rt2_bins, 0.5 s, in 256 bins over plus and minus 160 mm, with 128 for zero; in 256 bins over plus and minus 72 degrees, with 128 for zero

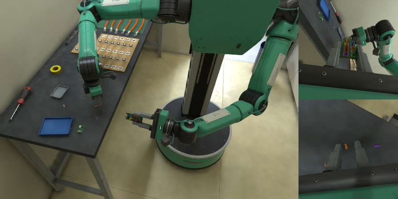R 365 -549 892, 1 1 -100, 89 46 2, 26. L 495 -348 962, -21 -98 -1, -49 10 87, 29. Camera 1005 -245 1679, -65 -7 -76, -10 99 0

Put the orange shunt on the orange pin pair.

0 123 126 112 127 129 132 195 128 128 128 128 128 128 255
